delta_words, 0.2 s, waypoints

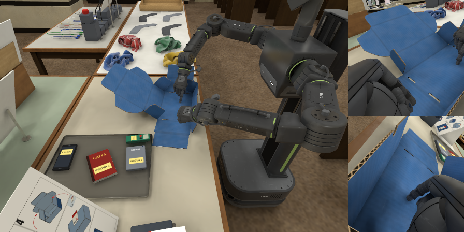R 51 630 896, -1 100 -2, -28 -3 -96, 53, tips 12 -6 104, 12 82 106, 5 37 55, -8 33 49, -18 33 45. L 64 549 635, 15 87 48, 90 8 -42, 0, tips 18 -37 68, 15 -39 104, 5 -36 63, -8 -34 55, -19 -33 50. Base. Camera 642, 1 65 76, 100 -1 0

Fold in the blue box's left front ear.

R down 15 away 2 tipaway 0 close 15t501515502i501487502m500500499r500501499l500501498 L right 54 down 35 near 27 tipnear 4 cw 2 tipright 9t501499500i500500500m500500500r500500500l500500501 B500500500
